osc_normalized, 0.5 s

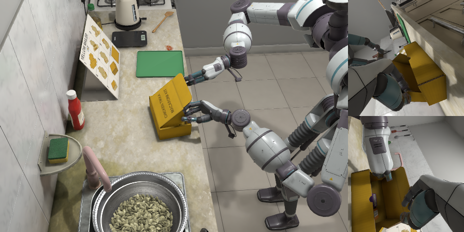R 642 -101 1078, 81 -18 -56, 50 73 47, 15, tips 21 40 153, 30 76 155, 6 76 155. L 686 68 1016, 98 15 -13, -17 98 -9, 0, tips 21 -46 152, 29 -63 154, 6 -66 154. Base. Camera 842 1146 2112, -7 -70 -71, -100 9 1

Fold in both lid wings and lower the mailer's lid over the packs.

[0.002, 0.090, 0.160, 0.384, 0.282, -0.282, 0.74, 0.000, 0.000, 0.000, 0.000, 0.000, 0.000, -0.006, 0.002, -0.002, 0.000, 0.000, 0.000, 0.000, 0.000, 0.000, 1.00, 0.000, 0.000, 0.000, 0.000, 0.000, 0.000, 0.000, 0.000, 0.000, 0.000, 0.000, 0.000]
